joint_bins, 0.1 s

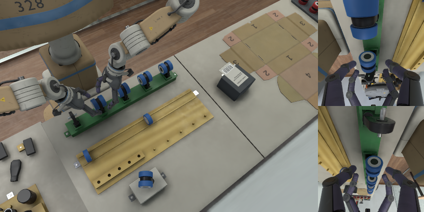R joints 57 25 -87 108 -54 -24 -26, 282 -23 99, 1 51 -86, -100 -1 -2, 71, tips 0 -44 146, 0 44 147. L joints 65 19 -95 107 -58 -24 -14, 284 26 99, 1 -40 -92, 100 0 1, 71, tips 0 43 146, 0 -44 147. Torso joints 598. Base. Camera 746 -135 942, -33 34 -88, 58 81 9

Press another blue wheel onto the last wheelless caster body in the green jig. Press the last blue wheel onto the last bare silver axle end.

131 132 128 124 127 129 123 142 128 128 128 128 127 128 130 136 129 126 131 129 117 141 128 128 128 128 128 128 128 128 128 128
